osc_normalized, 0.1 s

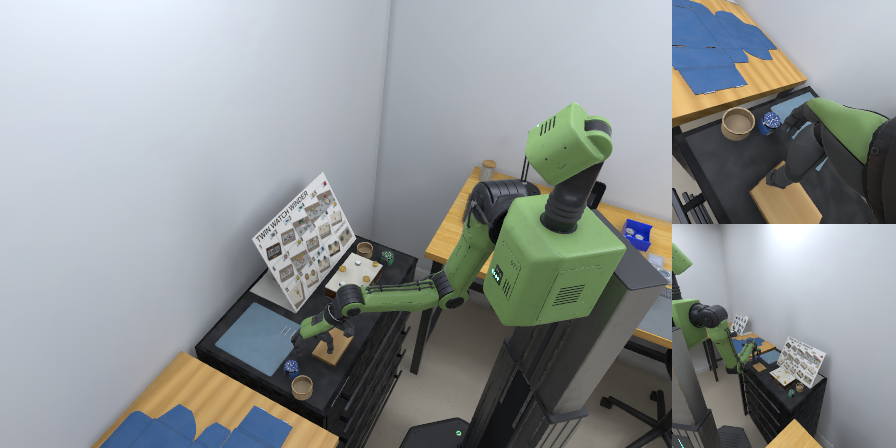R 498 -208 957, -3 6 -100, 97 -25 -4, 70, tips 15 4 125, 23 89 126, 6 90 125, -10 40 66. Base. Camera 630 595 2147, -17 -74 -66, -98 21 2

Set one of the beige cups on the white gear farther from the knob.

[0.061, 0.093, -0.002, -0.015, -0.018, 0.108, -0.46, 0.000, 0.000, 0.000, 0.000, 0.000, 0.000, 0.000, 0.000, 0.000, 0.000, 0.000, 0.000, 0.000, 0.000, 0.000]
